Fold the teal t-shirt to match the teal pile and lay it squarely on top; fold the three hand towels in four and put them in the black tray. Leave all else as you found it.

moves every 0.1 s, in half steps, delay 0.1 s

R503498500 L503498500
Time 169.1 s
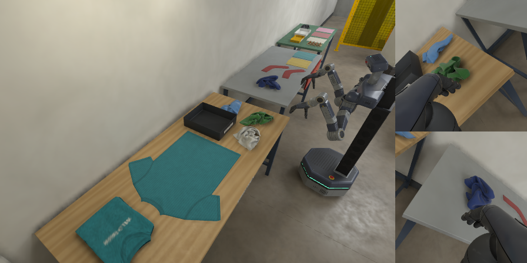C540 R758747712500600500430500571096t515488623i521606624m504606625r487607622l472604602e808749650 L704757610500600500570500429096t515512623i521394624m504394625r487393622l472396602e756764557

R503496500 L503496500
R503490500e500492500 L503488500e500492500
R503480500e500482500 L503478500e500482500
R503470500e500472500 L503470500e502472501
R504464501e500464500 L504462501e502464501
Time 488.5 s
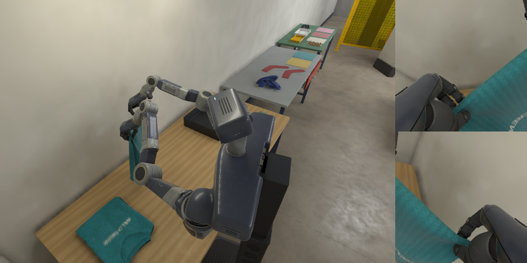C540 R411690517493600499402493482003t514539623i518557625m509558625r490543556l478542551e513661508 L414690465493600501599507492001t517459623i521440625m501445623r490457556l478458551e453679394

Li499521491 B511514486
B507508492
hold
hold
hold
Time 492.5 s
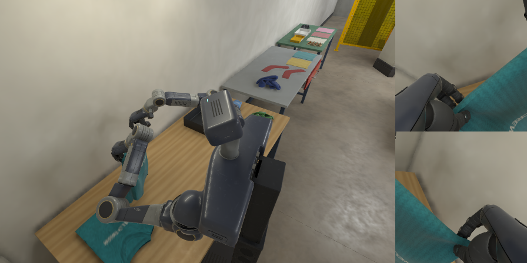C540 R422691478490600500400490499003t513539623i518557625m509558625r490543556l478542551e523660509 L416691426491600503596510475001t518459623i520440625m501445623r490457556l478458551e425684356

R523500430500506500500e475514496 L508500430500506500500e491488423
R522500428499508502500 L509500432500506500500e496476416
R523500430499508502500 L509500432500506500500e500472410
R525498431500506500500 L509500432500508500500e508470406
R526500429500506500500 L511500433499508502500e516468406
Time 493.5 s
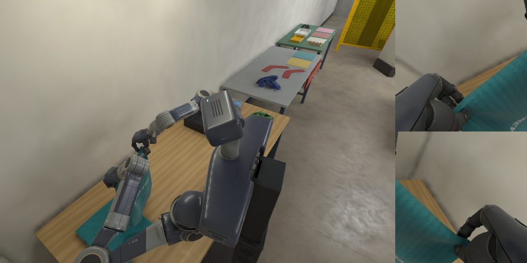C540 R433692440488599502402488513003t513539623i518557625m509558625r490543556l478542551e507656502 L420692390489599505592512462001t518459623i520440625m501446623r490457556l478458551e431672306

R528502433500510503500 L510502437500510503500
R527502435502510501500 L510502440502510501500
R527502435500510503500 L509502442502510501500
R527502438500510503500 L509502442502510501500
R526504439500510500500e453476439 L509502444500510503500e567544455
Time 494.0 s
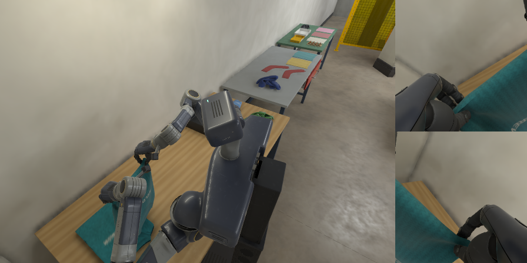C540 R440692421486599504404485523003t512539623i518557625m509558625r490543556l478542551e492649489 L422693372487599507587515453001t518459623i520440625m501446623r490457556l478458551e446682287

R526502439499510502500 L508500446500510503500e568538464
R525502441500508503500 L509502449500508503500
R524502445500508503500 L507502450502508501500
R523502447502508501500 L505502454500508500500e545552494
R520502447502508501500 L504502455499508502500
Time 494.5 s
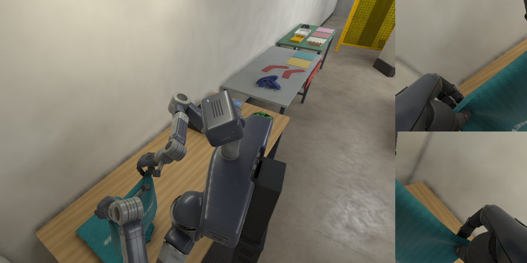C540 R446694404484599505406483531003t512539623i518557625m509558625r490543556l478542551e480644471 L424694357486599510582517446001t519459623i520440625m501446623r490457556l478458551e465695277

R519502449499510502500 L501502458499510502500
R519502452499510502500 L501502458500510500500
R519502454500510500500 L502502461500510500500
R517504458500510500500e480514440 L501502466500508500500
R515504461500508500500e485514444 L501502468500508500500
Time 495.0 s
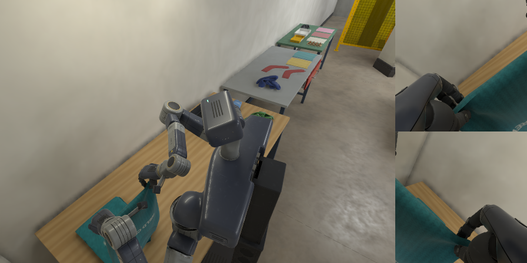C540 R450694390484598507410482539003t512539623i518557625m509558625r490543556l478542551e473644452 L423695345486598511577518438001t519459623i520440625m501446623r490457556l478458551e476705277

R512502464500506500500e492506451 L501500473500508500500
R510500480500504500500 L501500486
R505500496 L502498497
hold
L503498502
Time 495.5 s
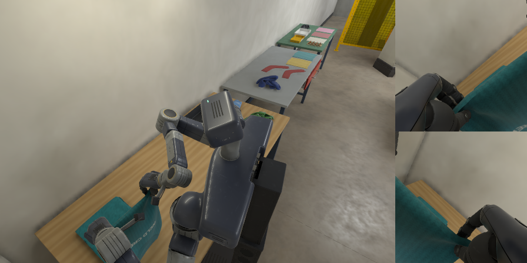C540 R452695382485598508412482544003t512539623i518557625m509558625r490543556l478542551e470646442 L423695339487598512574518435001t519458623i520440625m501446623r490457556l478458551e480708278

hold
hold
R504498501 L504498501
R508500503 L505498504
R506500505
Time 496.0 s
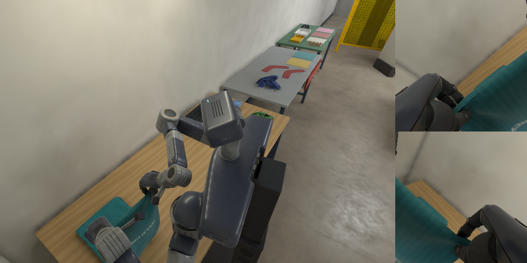C540 R452695382485598508412483544003t512539623i518557625m509558625r490543556l478542551e470646442 L423695339487598512574517435001t519458623i520440625m501446623r490457556l478458551e480708278

hold
hold
hold
hold
hold
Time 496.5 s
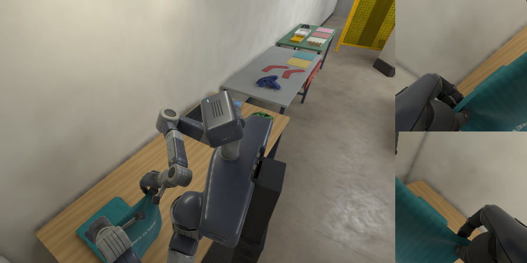C540 R452696383485598508412483544003t512539623i518557625m509558625r490543556l478542551e470646443 L423695340487598512574517435001t519458623i520440625m501446623r490457556l478458551e479708278

hold
hold
hold
hold
hold
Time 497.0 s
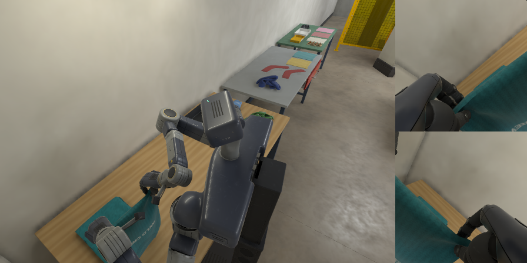C540 R452696383485598508412483544003t512539623i518557625m509558625r490543556l478542551e470646443 L423695340487598512574517435001t519458623i520440625m501446623r490457556l478458551e479708278

hold
hold
hold
hold
hold
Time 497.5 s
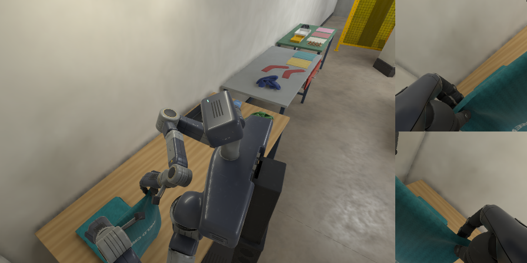C540 R452696383485598508412483544003t512539623i518557625m509558625r490543556l478542551e470646443 L423695340487598512574517435001t519458623i520440625m501446623r490457556l478458551e479708278

hold
hold
hold
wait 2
R496510505e504492505 L498508503
R490522507e503494510 L490520507498500499500
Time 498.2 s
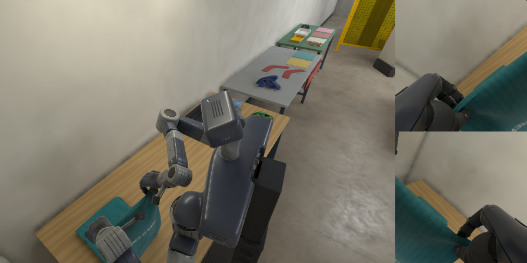C540 R452696383485598508412483544003t512539623i518557625m509558625r490543556l478542551e470646443 L423695340487598512574517435001t519458623i520440625m501446623r490457556l478458551e479708278

R486526509498500499500e503496510 L486526509
R483526510e500500513 L483528510
R483526512498500499500m496481490e499508512 L482528511500500500500
R482528514 L482526514498500499500
R480528517498500499500 L480526517
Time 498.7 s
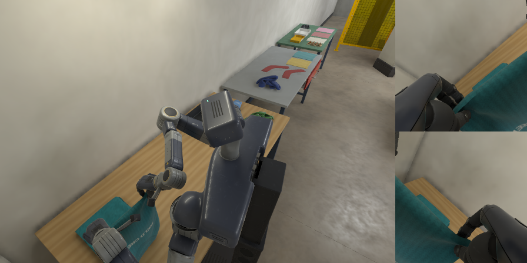C540 R448703385486599507412484544003t512539623i518557625m509558625r490543556l478542551e471646446 L418703342488599511574516434001t519458623i520440625m501446623r490457556l478458551e479713281

R478528519 L477528517
R474528521 L476528519498500499500
R473528522498502499500 L474528521
R473528522e502512521 L470526523497500500500e483502510
R470526523500500497500e502508521 L469526524498500499500e478500509
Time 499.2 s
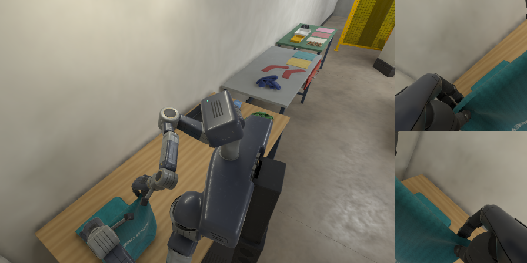C540 R439712390488599506412486545003t512539623i518557625m508558625r490543556l478542551e470651451 L410712348490599510574514434001t519459623i520440625m501446623r490457556l478458551e475716284

R468524526e502512524 L469524524498500499500e474500511
R467524527498500499500e503516525 L466524525498500499500e473500512
R464524528498500499500 L464522528498500499500
R464524528498500499500 L464524528498498499500
R463524529497500498500e502528524 L464524528496498499500
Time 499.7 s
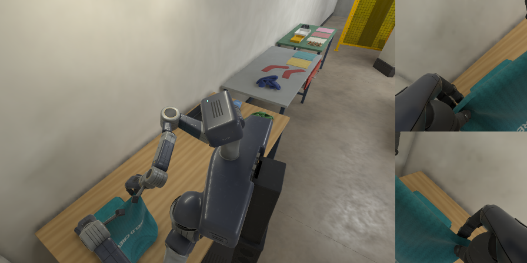C540 R429719397490599505411489544003t512539623i518557625m508558625r490543556l478542551e471654457 L400719355492599508574511434001t519459623i520440625m501446623r490457556l478458551e468715287

R463526529498500496500 L464524528
R464528528 L464526528498500499500
R465530526498500499500 L465530526500500497500
R465530526497500498500 L466532525497500498500
R468532526498500496500e501516508 L466532525497500498500
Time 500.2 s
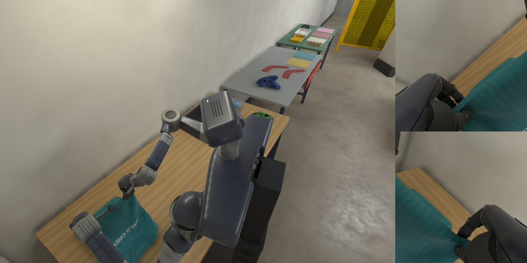C540 R418728405493600504411492544003t512539623i518557625m508558625r490543556l478542551e471661463 L389728362495600505574507434001t519459623i520440625m501446623r490457556l478458551e460715293

R468534526 L466532525497500498500
R466536525497502498500 L466534525
R468536526497500498500 L468536526498500499500e476496519
R468536526498500496500 L469538524497500498500
R469536524 L470536523
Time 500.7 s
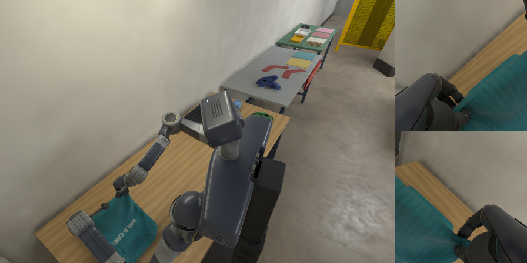C540 R408738412497600502411497545003t512539623i518557625m508558625r490543556l478542551e472667465 L379738369498600503574503433001t519459623i520440625m501446623r490457556l478458551e453714299

R470536523498500499500e497522498 L470534523497500498500
R470536523497500498500e498520493 L470534523
R472536521498500496500 L470534523497500500500
R473536522 L472536521497498498500
R473534522498500499500 L472534521
